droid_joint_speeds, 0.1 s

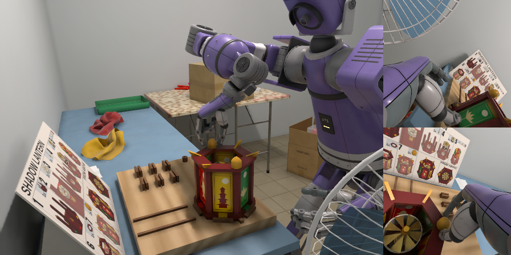R joints 135 18 -103 120 -106 100 -48, 442 -21 193, 0 0 -100, 85 -53 0, 16, tips 12 25 125, 20 68 126, 7 45 70, -10 42 61. L joints -22 13 26 134 100 -28 18, 340 229 113, 56 -82 -7, -81 -57 11, 70, tips 15 -4 124, 21 -89 126, 4 -89 125, -12 -90 122. Torso joints 422. Base. Camera 751 644 486, -33 -89 -32, -93 37 -5

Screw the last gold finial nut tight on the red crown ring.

[0.00, 0.00, 0.00, 0.00, 0.00, 0.00, 0.00, 0.93, -0.030, 0.021, 0.001, 0.018, -0.023, 0.001, 0.000, 0.000, 0.000, 0.000, 0.000, 0.000, 0.00, 0.00, 0.00, 0.00, 0.00, 0.00, 0.00, 0.27, 0.000, 0.000, 0.000, 0.000, 0.000, 0.000, 0.000, 0.000, 0.000, 0.000, 0.000, 0.000, 0.000, 0.000, 0.000, 0.00]
